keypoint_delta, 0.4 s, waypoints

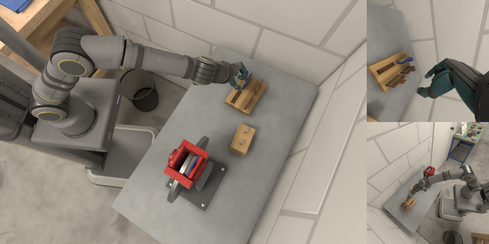R 146 661 378, 50 83 -26, 49 -2 87, 18, tips 13 18 105, 13 60 106, 5 36 62. Base. Camera 846, -8 94 34, 100 9 0

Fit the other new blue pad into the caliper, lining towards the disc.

R548582605506486480507487469t500500500i500500500m500500500 B500500500
